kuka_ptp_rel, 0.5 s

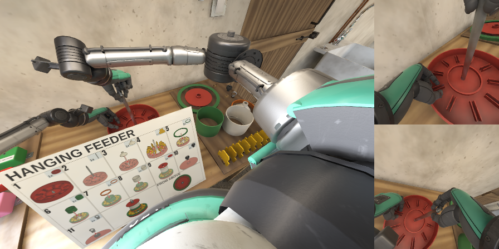R joints 88 19 -86 94 48 -103 102, 528 -28 195, 3 -1 -100, 84 -54 3, 8, tips 15 36 124, 24 56 125, 5 61 125, -10 43 55, -22 42 51. L joints 73 34 -92 72 101 -34 6, 568 46 28, -22 -36 -91, -87 48 2, 5, tips 15 -32 124, 16 -61 126, 6 -44 74, -10 -40 66, -22 -39 60. Torso joints 320. Base. Head -31 50. Camera 89 -40 518, 50 -33 -80, -52 -85 3

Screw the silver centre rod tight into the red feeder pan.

R: PTP_REL {A1 0.01, A2 12.24, A3 -0.09, A4 10.11, A5 1.53, A6 21.62, A7 -26.99}
R: GRIP(22.7)
R: SET_thumb({thumb_x -0.2, thumb_y -8.5, thumb_z 0.3})
R: SET_index({index_x -0.6, index_y 8.9, index_z 0.1})
R: SET_middle({middle_x 1.0, middle_y 5.4, middle_z 0.3})
R: SET_ring({ring_x 0.2, ring_y -1.6, ring_z 5.6})
R: SET_little({little_x -0.4, little_y -2.2, little_z 4.2})
L: GRIP(5.3)
